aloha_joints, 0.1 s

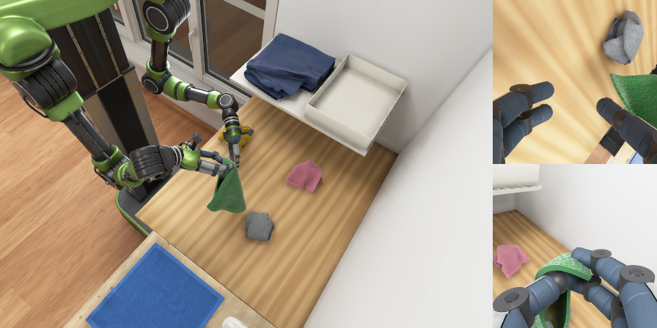R joints -5 15 133 62 -106 54, 552 -17 435, 76 56 -32, 65 -68 35, 0, tips 0 0 142, 12 5 148, -12 -5 144. L joints 14 -24 124 69 -57 110, 449 156 142, 47 -39 -79, 62 -49 61, 39, tips 0 29 146, 12 -27 147, -12 -28 146. Torso joints 672. Base. Camera 870 -376 1241, -30 43 -85, 77 64 5
[0.251, -0.423, 2.157, 1.201, -0.998, 1.919, 0.31, 0.000, 0.029, 0.146, 0.012, -0.027, 0.147, -0.012, -0.028, 0.146, -0.088, 0.263, 2.323, 1.076, -1.846, 0.946, 0.00, 0.000, 0.000, 0.142, 0.012, 0.005, 0.148, -0.012, -0.005, 0.144, 0.672, 0.000, 0.000, 0.000]

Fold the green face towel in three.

[0.251, -0.422, 2.157, 1.200, -0.998, 1.919, 0.31, 0.000, 0.029, 0.146, 0.012, -0.027, 0.147, -0.012, -0.028, 0.146, -0.083, 0.275, 2.313, 1.134, -1.807, 1.141, 0.00, 0.000, 0.024, 0.126, 0.012, -0.021, 0.132, -0.012, -0.023, 0.132, 0.672, 0.000, 0.000, 0.000]
